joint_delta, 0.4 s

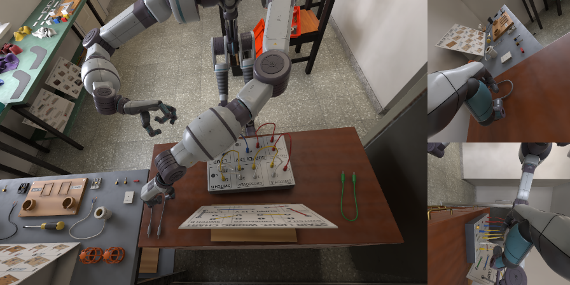R joints 22 73 -1 116 138 -53 -132, 592 -302 180, 69 51 -51, -49 85 19, 27, tips 24 25 133, 25 91 135, 8 54 93. L joints 103 -9 -94 48 85 -42 -24, 834 -354 18, 21 6 -98, -23 97 1, 8, tips 24 -38 133, 26 -78 136, 9 -54 93. Torso joints 463. Base. Camera 1030 -27 799, -49 -12 -86, 3 99 -16

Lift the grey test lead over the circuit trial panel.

R500500500500500500500501t500500500i500500500m500500500 L495501496505492504519501t500500500i500500500m500500500 B500500500
